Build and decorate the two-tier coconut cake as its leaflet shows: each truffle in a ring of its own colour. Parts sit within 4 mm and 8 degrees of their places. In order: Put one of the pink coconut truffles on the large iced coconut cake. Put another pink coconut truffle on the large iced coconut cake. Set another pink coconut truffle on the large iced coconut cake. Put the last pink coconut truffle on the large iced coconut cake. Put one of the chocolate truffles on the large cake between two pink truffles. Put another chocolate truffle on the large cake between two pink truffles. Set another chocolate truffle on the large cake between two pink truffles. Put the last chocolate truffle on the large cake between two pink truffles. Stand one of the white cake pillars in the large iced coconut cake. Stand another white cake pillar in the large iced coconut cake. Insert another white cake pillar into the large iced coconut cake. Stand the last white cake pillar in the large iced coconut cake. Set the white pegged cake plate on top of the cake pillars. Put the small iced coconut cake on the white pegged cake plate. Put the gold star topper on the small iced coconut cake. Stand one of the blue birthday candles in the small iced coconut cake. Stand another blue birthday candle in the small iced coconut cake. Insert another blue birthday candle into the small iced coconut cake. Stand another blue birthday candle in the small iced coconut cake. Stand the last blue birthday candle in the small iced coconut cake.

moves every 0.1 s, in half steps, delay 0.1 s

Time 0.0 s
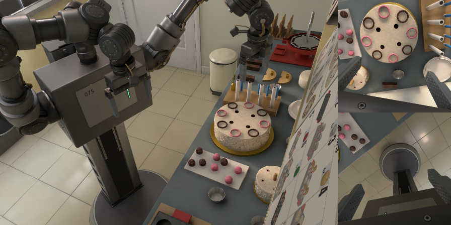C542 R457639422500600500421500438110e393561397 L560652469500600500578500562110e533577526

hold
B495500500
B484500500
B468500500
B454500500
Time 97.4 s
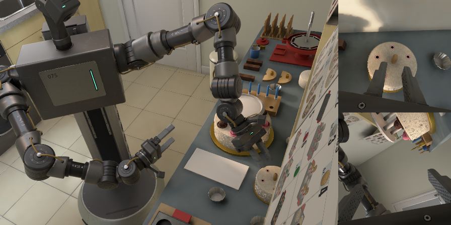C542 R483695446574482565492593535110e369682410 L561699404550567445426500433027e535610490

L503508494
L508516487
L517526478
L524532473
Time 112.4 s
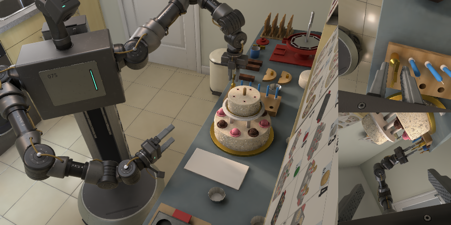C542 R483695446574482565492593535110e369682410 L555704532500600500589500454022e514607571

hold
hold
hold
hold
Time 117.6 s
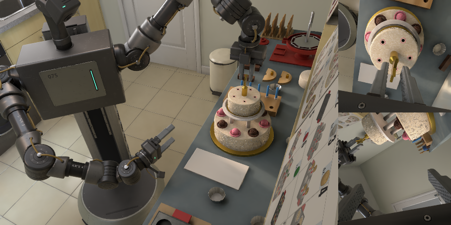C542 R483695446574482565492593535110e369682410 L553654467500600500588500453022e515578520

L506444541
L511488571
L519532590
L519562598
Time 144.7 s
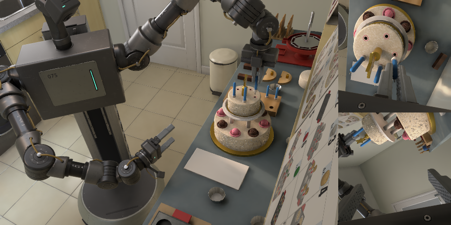C542 R483695446574482565492593535110e369682410 L561656462500600500588500452008e519581511

L502518500
L500530502
L500534502
L500530500
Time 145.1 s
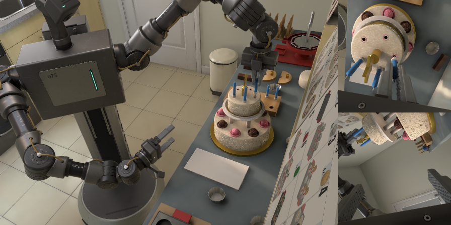C542 R483695446574482565492593535110e369682410 L561660462500600500588500452008e520582511

L500520500
L498510500
hold
hold
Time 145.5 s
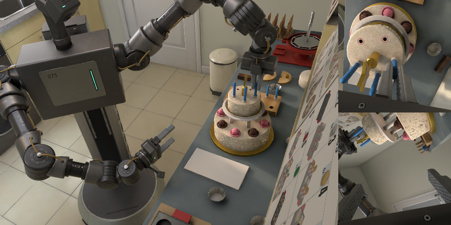C542 R483695446574482565492593535110e369682410 L561664462500600500588500452008e522585513

hold
L500500500500498500515
hold
hold
hold
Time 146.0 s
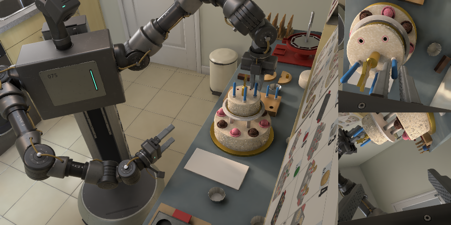C542 R483695446574482565492593535110e369682410 L561664462500600500588500453023e522585513

L500492500
L500480500
L500454500
L498426502
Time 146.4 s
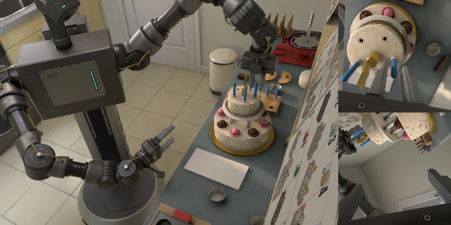C542 R483695446574482565492593535110e369682410 L561663462500600500588500453023e522584512

L507432517
L525474550
L541526577
L551560589
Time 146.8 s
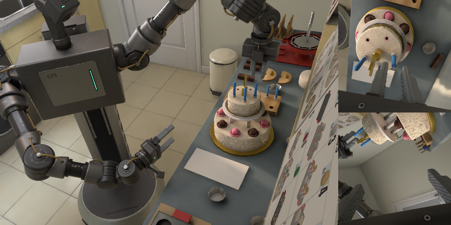C542 R482695445574482565492593535110e369682410 L563652465500600500588500453023e517579511

L551572587
L546574582
L542572581
L542572581
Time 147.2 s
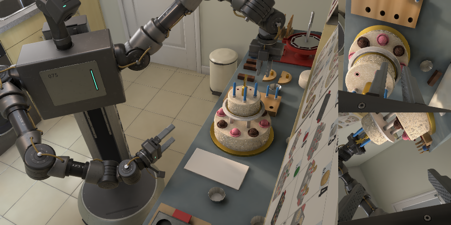C542 R483695446574483565492593535110e369682410 L572664482500600499588500453023e523587523

L546572584
L548572584
L544572582
L543570577
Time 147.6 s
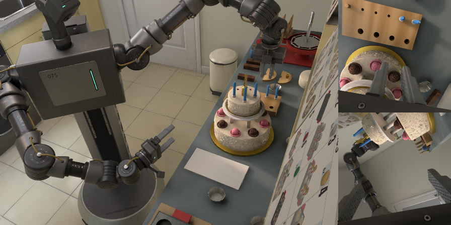C542 R483695446574482565492593535110e369682410 L581678498499600499588500453023e528596531

L538568571
L532562557
L522552540
L513536522
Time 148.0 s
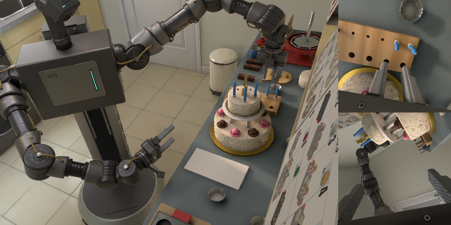C542 R483695446574482565492593535110e369682410 L588691511500600499588500453023e532604536

L504520511
L499508504
hold
hold
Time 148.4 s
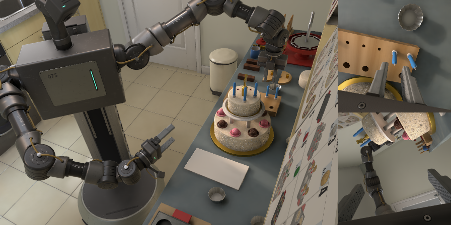C542 R483695446574482565492593535110e369682410 L590697514500600500588500453023e533608537

L500512500
L500526500
L500546500
L500556500
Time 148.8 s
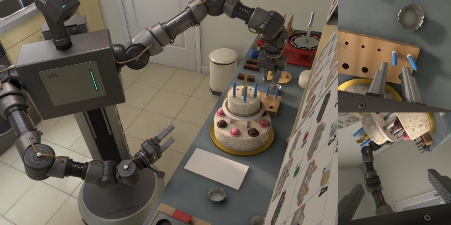C542 R483695446574482565492593535110e369682410 L590699514500600500588500453023e534609537

L500550500
L498534500
L500516500
hold
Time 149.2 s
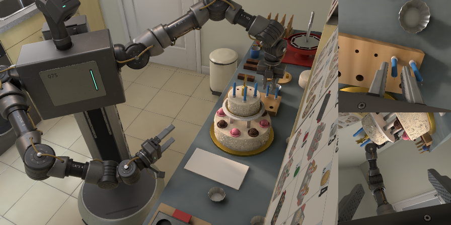C542 R483695446574482565492593535110e369682410 L590708514500600500588500453023e536614538

hold
L498498500500500500477
hold
hold
hold
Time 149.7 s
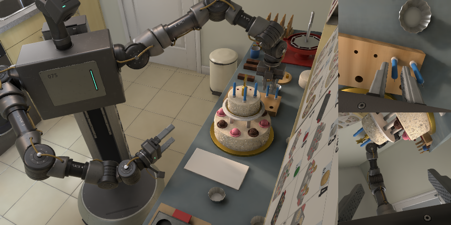C542 R483695446574482565492593535110e369682410 L590709514500600500588500453015e536615538

hold
L500500500
L500498500
L500484500
L498464500
L495430495e483452493
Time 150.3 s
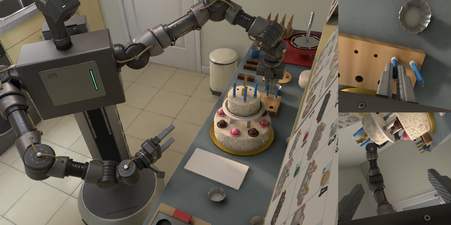C542 R483695446574482565492593535110e369682410 L590708514500600500588500453008e536615538

L486404488
L466390473
L446394455
L434404441
